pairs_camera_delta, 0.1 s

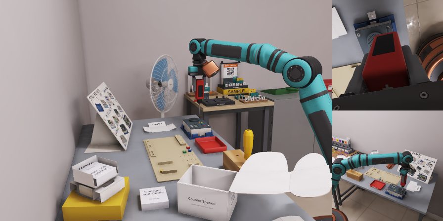R 181 -121 1558, 4 97 26, 98 -8 17, 42. Camera 515, -4 -97 -26

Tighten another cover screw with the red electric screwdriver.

position x=+0 y=+6 z=+2 rotation rx=+0.1 ry=+0.1 rz=-0.2 grip=-10
